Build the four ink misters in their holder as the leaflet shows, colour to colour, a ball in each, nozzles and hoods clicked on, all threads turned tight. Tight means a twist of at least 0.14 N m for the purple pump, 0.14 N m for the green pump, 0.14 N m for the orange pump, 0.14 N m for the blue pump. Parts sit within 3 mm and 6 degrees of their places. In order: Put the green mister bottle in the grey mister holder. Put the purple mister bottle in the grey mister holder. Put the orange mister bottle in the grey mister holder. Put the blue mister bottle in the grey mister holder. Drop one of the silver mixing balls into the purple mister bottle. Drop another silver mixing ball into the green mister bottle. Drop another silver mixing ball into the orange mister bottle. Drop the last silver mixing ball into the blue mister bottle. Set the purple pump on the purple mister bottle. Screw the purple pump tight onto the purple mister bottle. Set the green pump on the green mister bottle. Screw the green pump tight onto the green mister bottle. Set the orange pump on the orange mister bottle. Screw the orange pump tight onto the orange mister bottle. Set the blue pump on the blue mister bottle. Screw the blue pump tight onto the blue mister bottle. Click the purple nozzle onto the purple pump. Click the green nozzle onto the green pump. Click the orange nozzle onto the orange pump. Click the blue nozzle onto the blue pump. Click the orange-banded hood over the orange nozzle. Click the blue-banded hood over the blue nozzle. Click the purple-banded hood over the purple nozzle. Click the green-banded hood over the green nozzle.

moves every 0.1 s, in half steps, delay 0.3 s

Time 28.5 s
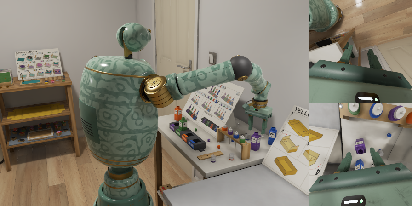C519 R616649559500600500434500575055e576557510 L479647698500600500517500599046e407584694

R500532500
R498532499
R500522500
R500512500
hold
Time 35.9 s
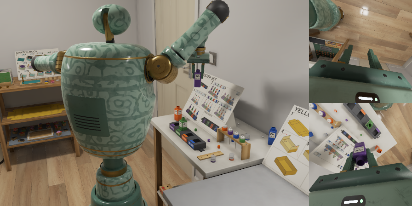C519 R554593614500600500402500522033e561507548 L399628681500600500465500594046e340571638

R554486444500510500500e521516435
R560490432499510498500e525526421
R561496423499510498500e526534414
R556506418497510499500e524542413
R544516416e524554413
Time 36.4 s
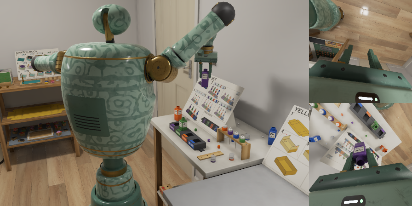C519 R567590600500600501404500529033e566511533 L399628681500600500465500594046e340571638

R532530423e522568420
R520540431497498499500e523580428
R506550445497492499500e522590443
R491556463497484499500e523594464
R475564484497472499500e527606486
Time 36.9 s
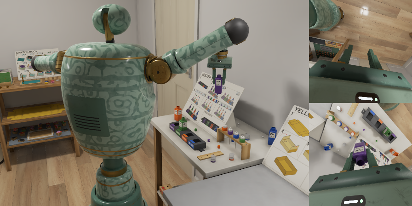C519 R575596582500600501405499532033e572528510 L399628681500600500465500594046e340571638

R462562505499464498500e529616509
R453554523499460498500e530616532
R452538538500458500500e525604553
R454526544500458500500e518588562
R456516548500460500500e512570570
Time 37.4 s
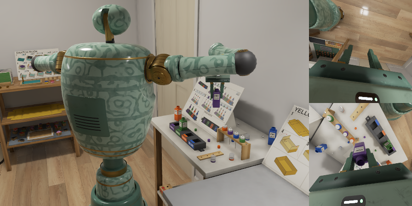C519 R568612579500600500400500506033e579556508 L399628681500600500465500594046e340571638

R461508544500464500500e507548568
R467500539500470500500e505530560
R473498531502476499500e502520546
R480498522502484499500e501512532
R489498510500492500500
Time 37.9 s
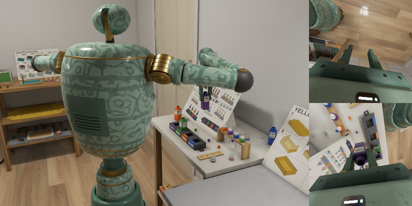C519 R558616591499600500404499472033e582573525 L399628681500600500465500594046e340571638

R497498503
R500498500
hold
hold
R487510511
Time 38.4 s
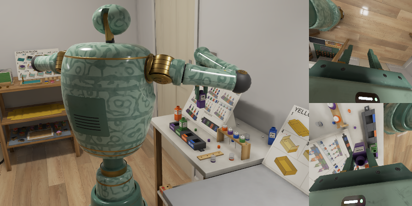C519 R555616595500600500407500464033e582575529 L399628681500600500465500594046e340571638

R475520526
R461528544
R446532558
R438530565
R436530565
R438534565
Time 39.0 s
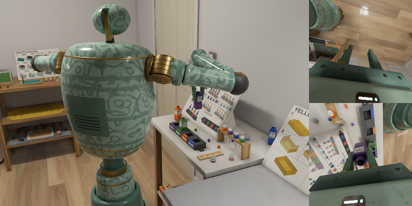C519 R547621603500600500406500465033e581582542 L399628681500600500465500594046e340571638

R439542562e459548574
R446554556e453556557
R455566546e452560538
R472568529
R484564514
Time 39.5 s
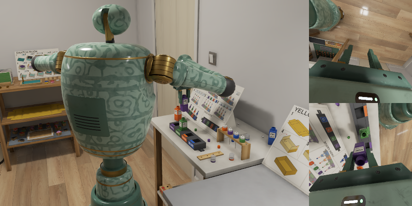C519 R531633620500600499407500464033e571593563 L399628681500600500465500594046e340571638

R494546506
R498528501
R502512499
hold
hold
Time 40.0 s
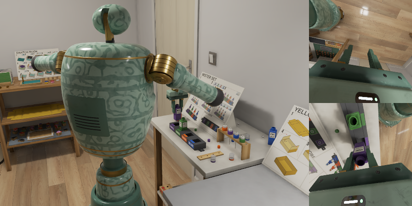C519 R527647625500600500407500464033e564603565 L399628681500600500465500594046e340571638

hold
hold
R499508492502498499500
R497518486
R498518488503498501500
R499516496
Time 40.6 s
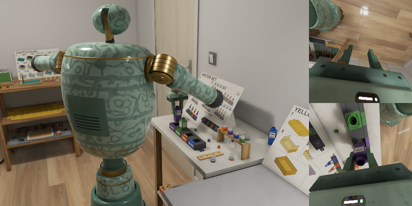C519 R527648624500600501407500464033e564604564 L399628681500600500465500594046e340571638

R500518500
R500522500
R499522498
R499520498
R500514500e490514497
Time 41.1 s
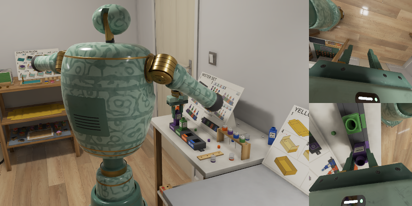C519 R527654623499600502407500463033e563607561 L399628681500600500465500594046e340571638

R500510500
hold
hold
hold
R500498500500500500523
